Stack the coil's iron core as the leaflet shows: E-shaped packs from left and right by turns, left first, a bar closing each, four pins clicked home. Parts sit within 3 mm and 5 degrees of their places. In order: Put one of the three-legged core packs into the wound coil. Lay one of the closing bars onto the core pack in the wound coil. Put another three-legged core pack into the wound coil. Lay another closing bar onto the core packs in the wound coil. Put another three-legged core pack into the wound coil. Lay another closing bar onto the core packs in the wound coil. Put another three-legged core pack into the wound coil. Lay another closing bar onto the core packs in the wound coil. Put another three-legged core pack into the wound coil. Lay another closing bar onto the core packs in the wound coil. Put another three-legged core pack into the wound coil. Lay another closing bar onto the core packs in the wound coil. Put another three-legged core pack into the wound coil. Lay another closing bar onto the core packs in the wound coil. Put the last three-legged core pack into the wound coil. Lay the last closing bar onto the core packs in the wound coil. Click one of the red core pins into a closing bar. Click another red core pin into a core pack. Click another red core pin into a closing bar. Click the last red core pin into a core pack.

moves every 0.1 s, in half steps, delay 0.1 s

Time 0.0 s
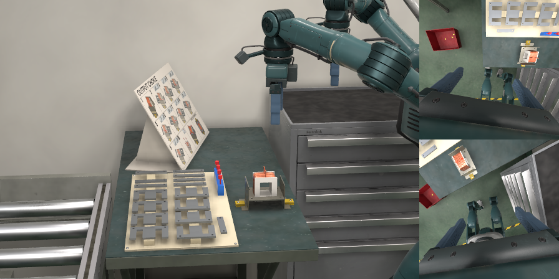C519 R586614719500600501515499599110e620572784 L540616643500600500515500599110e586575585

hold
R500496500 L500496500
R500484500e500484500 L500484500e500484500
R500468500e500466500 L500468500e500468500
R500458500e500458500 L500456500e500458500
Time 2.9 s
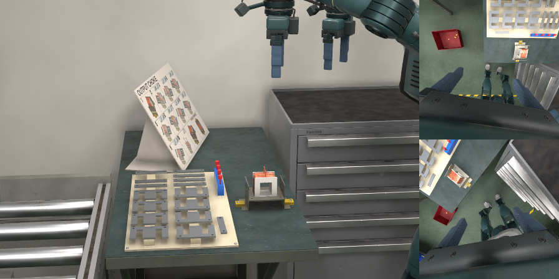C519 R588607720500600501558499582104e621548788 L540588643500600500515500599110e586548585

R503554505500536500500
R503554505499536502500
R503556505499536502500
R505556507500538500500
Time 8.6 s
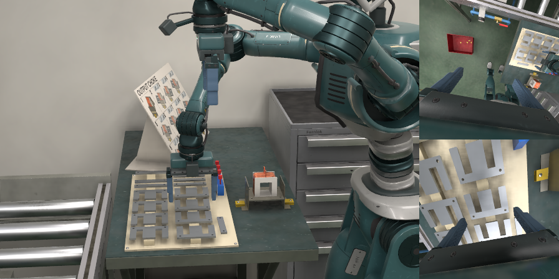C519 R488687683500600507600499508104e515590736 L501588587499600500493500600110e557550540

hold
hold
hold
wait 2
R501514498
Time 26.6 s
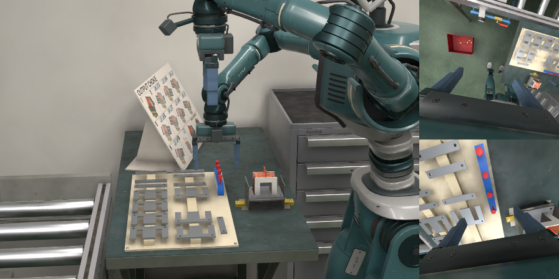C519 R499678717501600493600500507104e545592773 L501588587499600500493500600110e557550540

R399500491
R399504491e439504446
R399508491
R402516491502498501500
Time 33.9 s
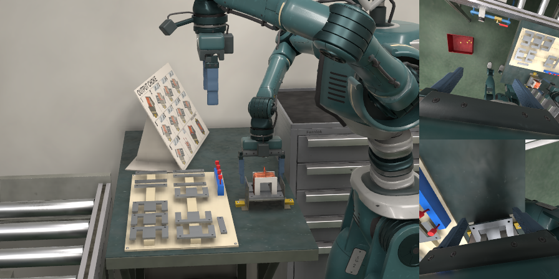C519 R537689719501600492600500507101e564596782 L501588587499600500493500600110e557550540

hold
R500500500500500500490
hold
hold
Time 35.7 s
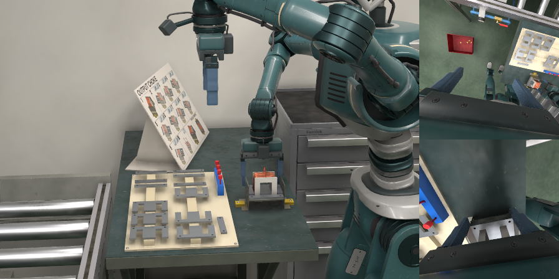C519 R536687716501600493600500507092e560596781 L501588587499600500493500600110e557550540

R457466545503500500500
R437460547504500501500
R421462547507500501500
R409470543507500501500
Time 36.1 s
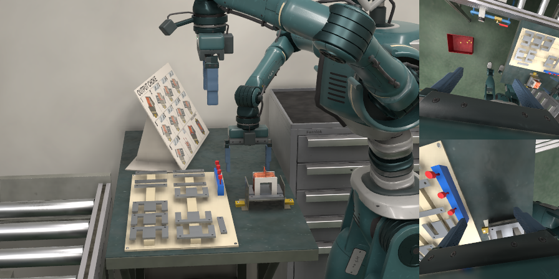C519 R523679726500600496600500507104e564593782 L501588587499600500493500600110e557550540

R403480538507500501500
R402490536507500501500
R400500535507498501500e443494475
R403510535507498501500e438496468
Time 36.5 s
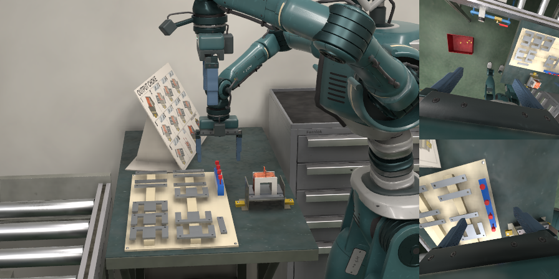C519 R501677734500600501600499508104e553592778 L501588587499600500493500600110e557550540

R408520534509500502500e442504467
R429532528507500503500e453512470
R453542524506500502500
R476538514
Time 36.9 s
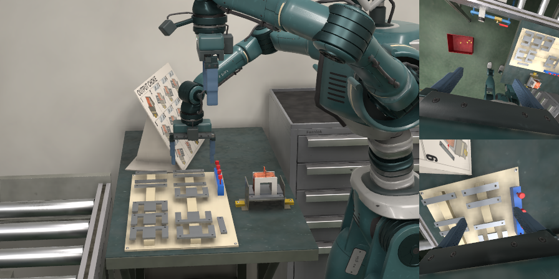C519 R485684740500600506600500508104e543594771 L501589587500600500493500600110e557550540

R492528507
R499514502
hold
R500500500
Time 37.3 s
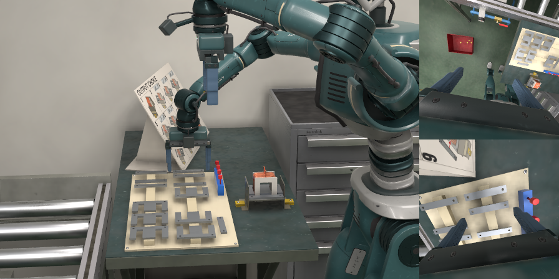C519 R484687741499600507600500508104e541595770 L501588587499600500493500600110e557550540

hold
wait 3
R501516498
R501530498500502500500
R500528500
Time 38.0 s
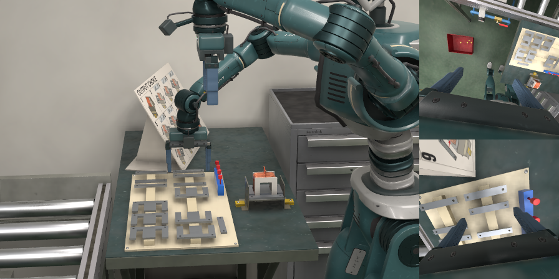C519 R484690741500600507600500508104e540597769 L501588587499600500493500600110e557550540

R502522501
R500514500
R500506500
hold
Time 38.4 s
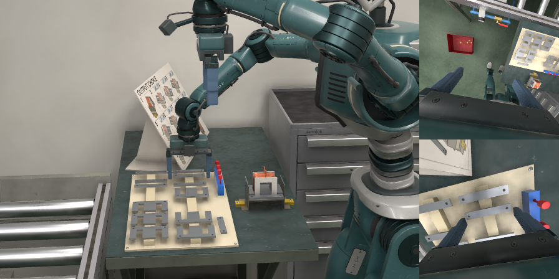C519 R484694741499600507600500507104e540598769 L501588587499600500493500600110e557550540

R500500500500500500460
R500500500500500500460
R500500500500500500460
R500500500500500500490
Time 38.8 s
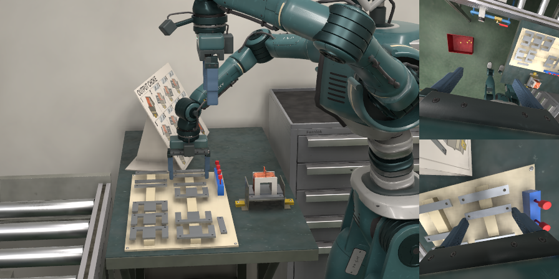C519 R484694741499600507600500507095e540598769 L501588587499600500493500600110e557550540

R501498498500500500490
R501488496500500500490
R502476491
R505462478
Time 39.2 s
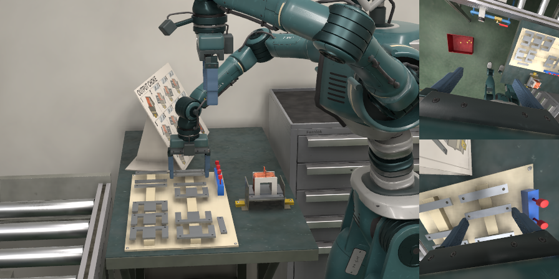C519 R484691740499600507600500507095e540597769 L501588587500600500493500600110e557550540

R514450463
R536448452
R558454444500502500500
R576470443498504499500e519482515
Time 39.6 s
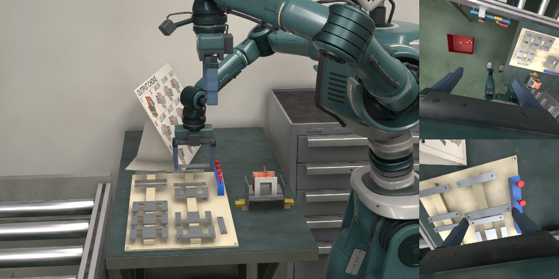C519 R492680730499600507600501507095e543593772 L501588587500600500493500600110e557550540

R583486444500504497500
R578492434
R565494422500502500500 L500500500
R545492408500502500500
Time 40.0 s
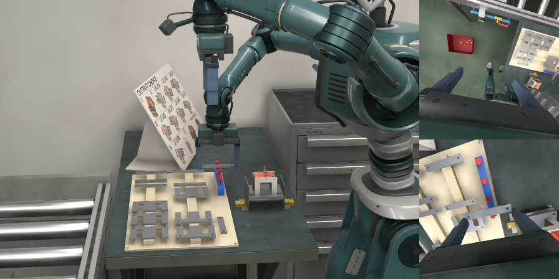C519 R509678715499600507600500504095e543592772 L501588587500600500493500600110e557550540

R529492400
R521494397498502499500e432506435
R523496398498502499500
R535504405500502500500
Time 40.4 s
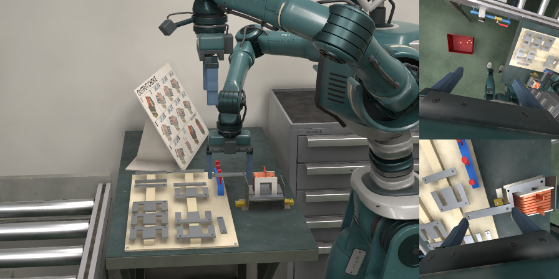C519 R515676693500600507600500503095e528594758 L501588587499600500493500600110e557550540

R551516418500502500500
R568530450500502500500
R581538483
R574538503
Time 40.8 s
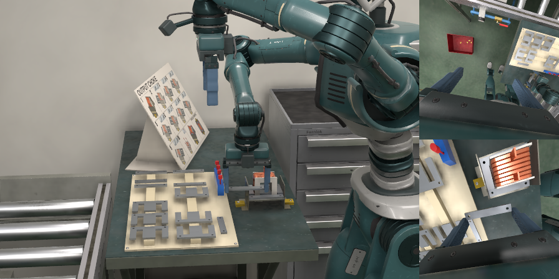C519 R529682681500600507600500502095e522602748 L501589587500600500493500600110e557550540

R561534513498502499500e507524503
R542524515
R524514512
R511506506
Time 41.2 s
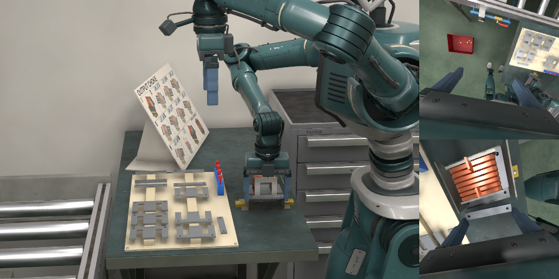C519 R539688684500600507600500501095e524606749 L501588587500600500493500600110e557550540

R503502503
hold
hold
R499500507
R499502514499500502500
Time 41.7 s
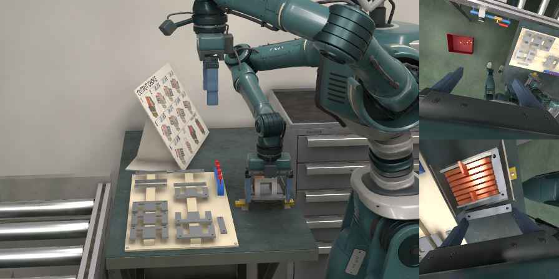C519 R540688684501600507600499501095e524606750 L501588587499600500493500600110e557550540

R496502515
R494500508
R495500506500498500500
R498500509500494500500
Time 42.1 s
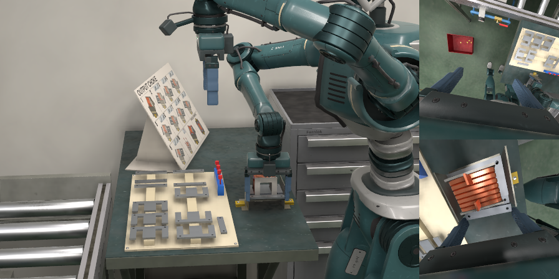C519 R539688687500600506600500501095e526605752 L501588587499600500493500600110e557550540

R500500510500492500500
R501500508500492500500
R501500506500494500500
R500502503500498500510
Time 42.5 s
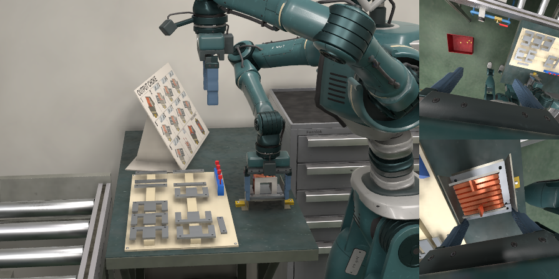C519 R539688689500600506600500507095e527604754 L501588587499600500493500600110e557550540

R500502500500500500506
hold
hold
hold
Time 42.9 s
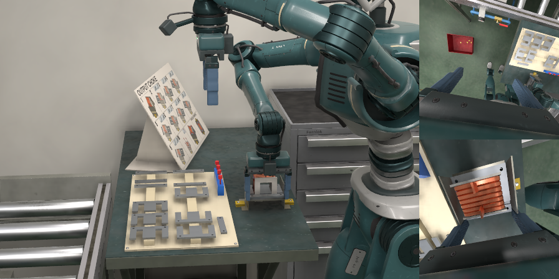C519 R539689689500600506600500507095e527604754 L501588587499600500493500600110e557550540

hold
R501500498
R501498493
R502498488503500500500
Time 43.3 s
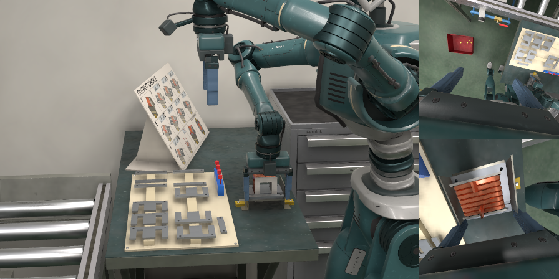C519 R539689688500600506600500507101e527605753 L501588587499600500493500600110e557550540

R502502491
R501504496
R500504500
R500502500
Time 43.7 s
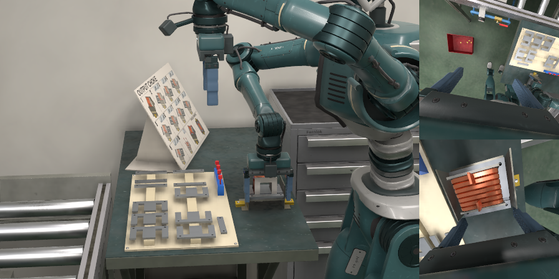C519 R539689687500600507600499507101e525606751 L501588587499600500493500600110e557550540

hold
R500500500500500500490
hold
hold
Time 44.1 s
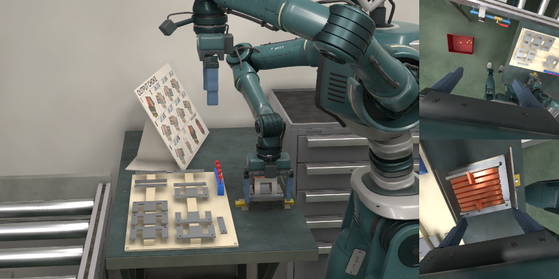C519 R539689687500600507600499507094e525606751 L501588587499600500493500600110e557550540

hold
hold
R499500504
R498500512
R498500512
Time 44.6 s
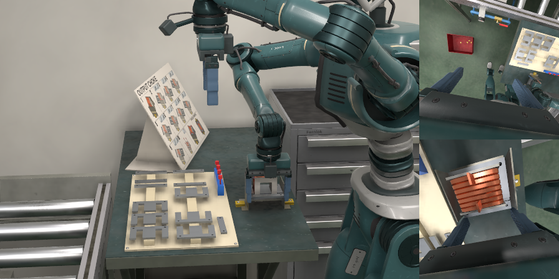C519 R539689687500600507600499507091e526605752 L501588587499600500493500600110e557550540

R499500507
R500500503
R500500503
hold
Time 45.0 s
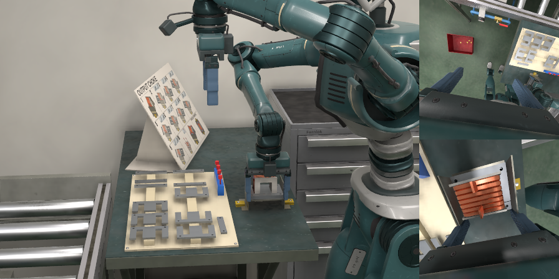C519 R539689689500600507600499507091e527605754 L501588587499600500493500600110e557550540

hold
hold
R496492492
R488482483500500500513
R471470479
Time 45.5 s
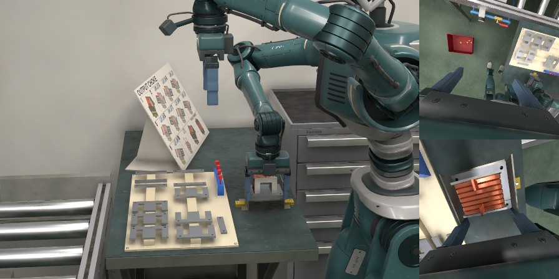C519 R538687687500600507600499507091e526604752 L501588587499600500493500600110e557550540

R450460483
R431458493
R417462508e501460508
R409472524500498500500e507464516
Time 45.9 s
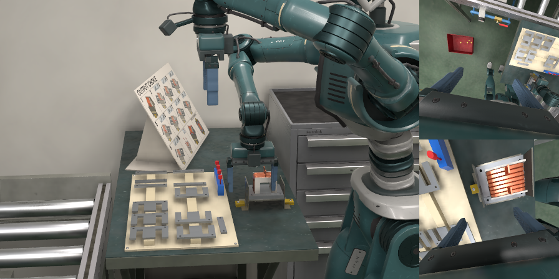C519 R524679686500600507600499507104e524597752 L501588587499600500493500600110e557550540

R407484536e512474520
R409498543
R411508547
R416520551
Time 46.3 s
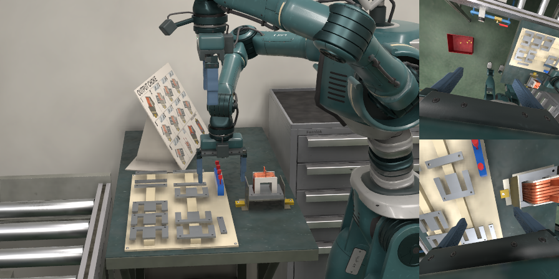C519 R503678695500600507600499508104e527593756 L501588587499600500493500600110e557550539

R423528548
R437532540
R453532529
R471528517
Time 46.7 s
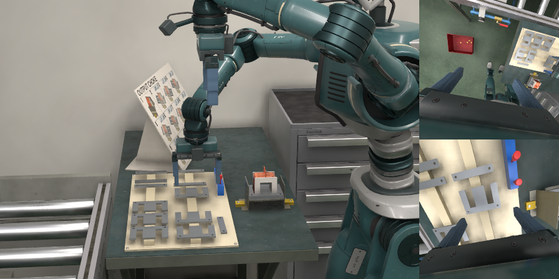C519 R489684704500600507600499508104e527596756 L501588587499600500493500600110e557550539

R488522508
R496512502
hold
R500500500
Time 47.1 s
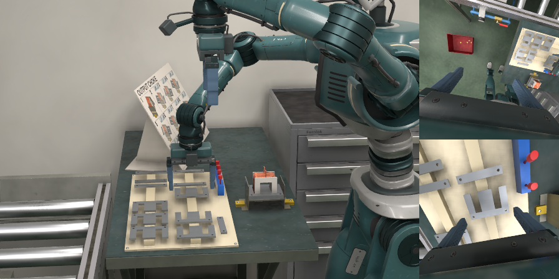C519 R487687705500600507600500508104e527598755 L501588587499600500493500600110e557550539

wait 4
R500514500
R501528498
R501528498
R500520500499502502500
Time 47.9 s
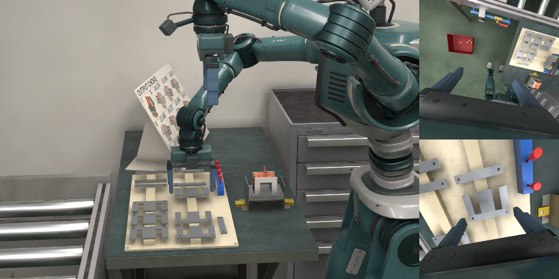C519 R487691704500600507600499508104e526600754 L501588587499600500493500600110e557550539

R500514500
R500506500500500500500
hold
R500500500
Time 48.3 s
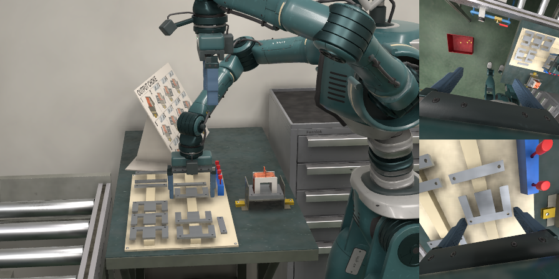C519 R487694704500600507600500507104e526601754 L501588587499600500493500600110e557550539

R500500500500500500460
R500500500500500500460
R500500500500500500460
R500500500500500500460
R500498500500500500490
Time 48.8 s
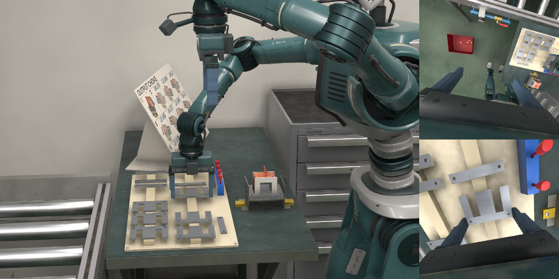C519 R487694704500600507600500507096e526601754 L501588587499600500493500600110e557550539

R501490498500500500490
R507478495500500500490
R517468485e499478504
R530460473
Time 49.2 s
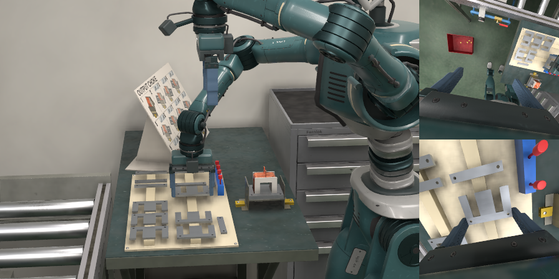C519 R488691704500600506600500507096e526598755 L501588587500600500493500600110e557550539

R547458458
R558460447
R566466440
R570468438
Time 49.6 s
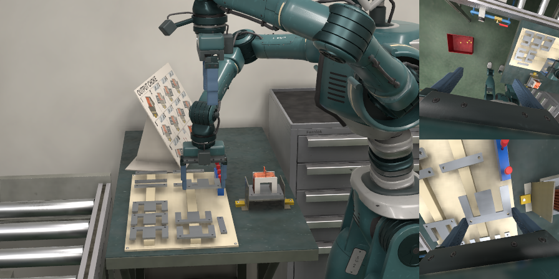C519 R500682694499600507600500507096e525595753 L501588587500600500493500600110e557550539

R571472437
R574478436
R578490442e475504454
R581502450
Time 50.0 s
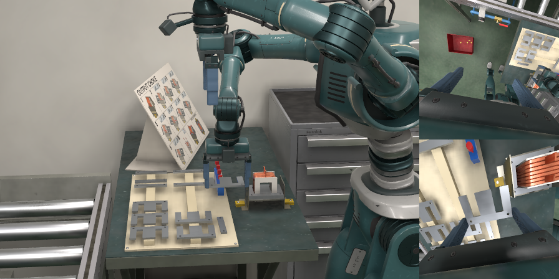C519 R516676680499600507600500507096e520595745 L501588587500600500493500600110e557550540

R582520468
R578534486
R567538500
R552534508
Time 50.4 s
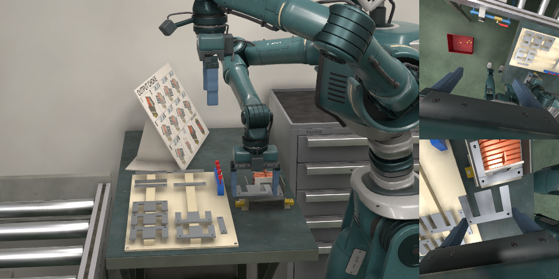C519 R534682674500600507600500507096e518602740 L501588587499600500493500600110e557550540

R534526512
R520516511
hold
R502500501
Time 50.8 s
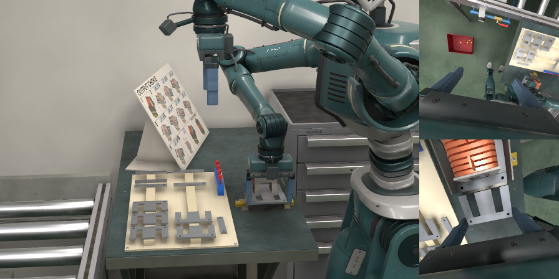C519 R540687676500600506600500507096e519606740 L501588587499600500493500600110e557550540

hold
hold
R498500509
R499502517
R499502520
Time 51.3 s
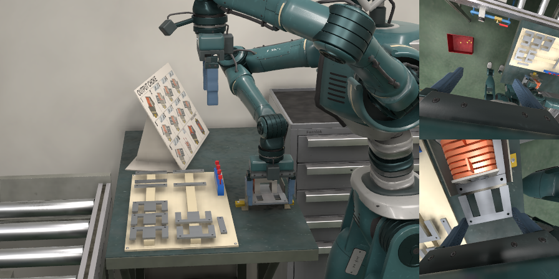C519 R540687678500600506600500507096e520606742 L501588587499600500493500600110e557550540

R498500522
R498500522
R498500524e509488520
R498498532e513484528
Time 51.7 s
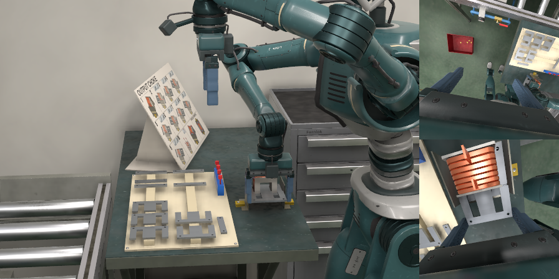C519 R540687682500600506600500507096e522604747 L501588587499600500493500600110e557550540

R498498537e520486536
R499500527
R498500512500500500510
R499500504500500500505
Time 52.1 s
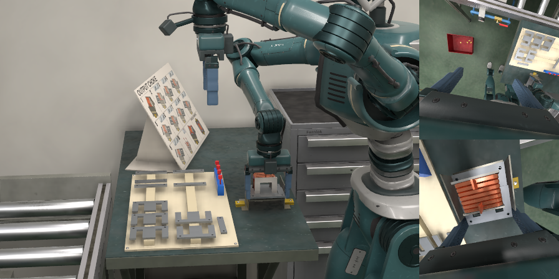C519 R539687689500600506600500507097e526602753 L501588587499600500493500600110e557550540

hold
hold
R500500497
R502500481
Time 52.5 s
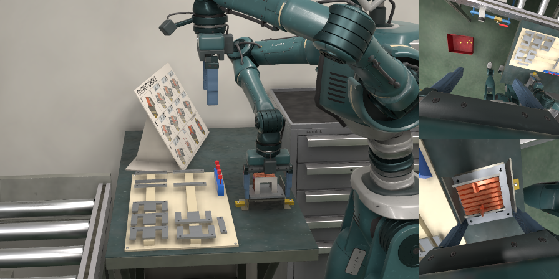C519 R539687689500600506600500507101e526602753 L501588587499600500493500600110e557550540

R503500467
R502504476
R500506490
hold
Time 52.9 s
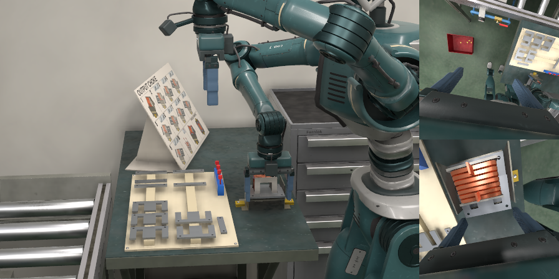C519 R540688684500600506600500507101e523604748 L501589587500600500493500600110e557550540

hold
R500500500500500500490
hold
hold
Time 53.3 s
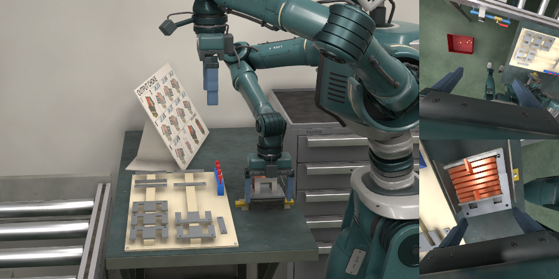C519 R540688684500600506600500507091e523604748 L501588587499600500493500600110e557550540

hold
R500500503
R499500514
R498500524
